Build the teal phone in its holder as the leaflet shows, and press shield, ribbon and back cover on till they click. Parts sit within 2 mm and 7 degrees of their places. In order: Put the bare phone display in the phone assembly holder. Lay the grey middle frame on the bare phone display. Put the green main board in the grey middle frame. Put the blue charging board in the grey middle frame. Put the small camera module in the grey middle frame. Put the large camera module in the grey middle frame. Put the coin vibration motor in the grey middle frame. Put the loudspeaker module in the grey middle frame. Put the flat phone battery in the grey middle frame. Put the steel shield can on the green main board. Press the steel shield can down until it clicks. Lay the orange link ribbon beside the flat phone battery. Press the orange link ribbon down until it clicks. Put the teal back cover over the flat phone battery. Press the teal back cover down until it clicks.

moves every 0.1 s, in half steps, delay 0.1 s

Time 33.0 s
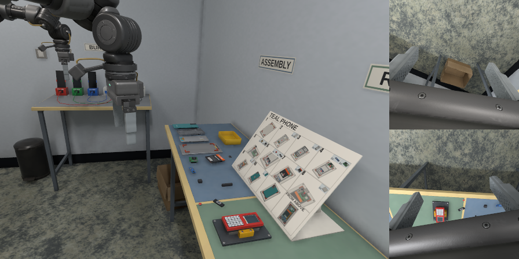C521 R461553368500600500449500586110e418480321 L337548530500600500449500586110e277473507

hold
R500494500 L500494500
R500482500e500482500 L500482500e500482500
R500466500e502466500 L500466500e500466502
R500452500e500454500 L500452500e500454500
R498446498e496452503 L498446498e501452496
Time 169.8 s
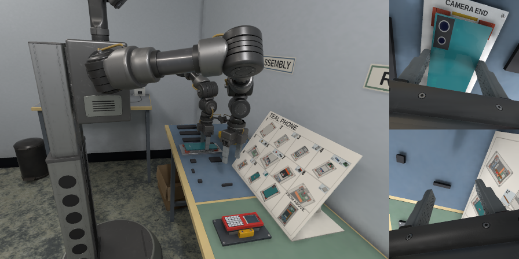C521 R542605438498600499575502566067e529504389 L520622506500600500524500403074e486524548

L500506500
hold
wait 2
L500504500
L498500500
L500502500
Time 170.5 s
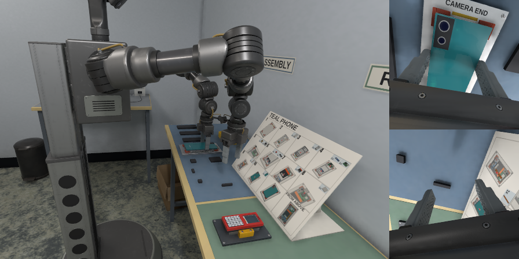C521 R542605438498600499575502566067e529504389 L520622506500600500524500403074e486524548

L500506500
hold
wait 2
L500508500500500500510
hold
hold
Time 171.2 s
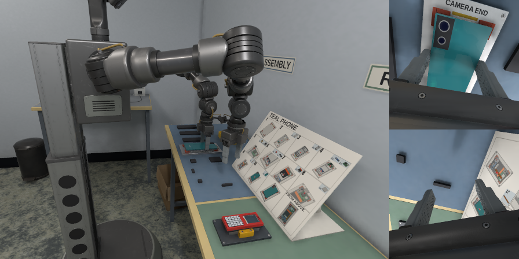C521 R542605438498600499575502566067e529503389 L520622506500600500524500403080e486524547

hold
L500494500
L498482500
L498478500
hold
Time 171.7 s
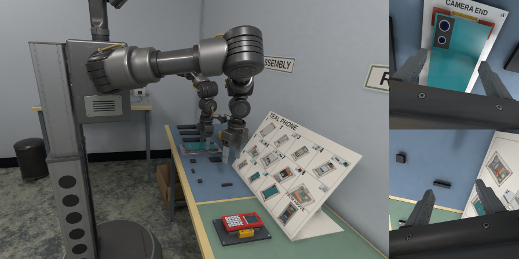C521 R542605438498600499575502566067e529503389 L520620506500600500524500403084e486523548

hold
hold
L498502500500500500460
L492502499500500500460
L488502498500500500460
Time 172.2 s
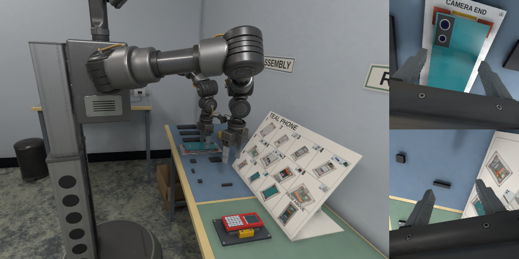C521 R542605438498600499575502566067e529503389 L519620506500600500524500403084e485523548

L486502498
L485502496500502500500
L487502496
L487502496500500500460
L490502497500500500460
